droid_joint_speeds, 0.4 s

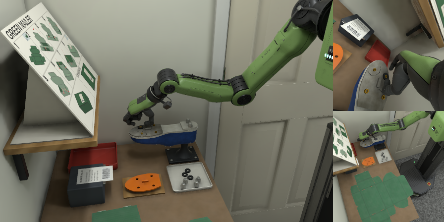R joints 21 23 88 -76 10, 573 -380 928, -8 -25 -96, 96 -29 0, 18, tips 17 23 107, 17 70 108, 7 43 74, -10 40 66. Torso joints 794. Base. Camera 775 568 1494, -27 -84 -46, -95 31 0

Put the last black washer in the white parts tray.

[-0.03, 0.00, -0.04, 0.09, -0.01, 0.82, 0.000, 0.000, 0.000, 0.000, 0.000, 0.000, 0.000, 0.000, 0.000, 0.000, 0.000, 0.000, 0.000, 0.000, 0.000, 0.000]
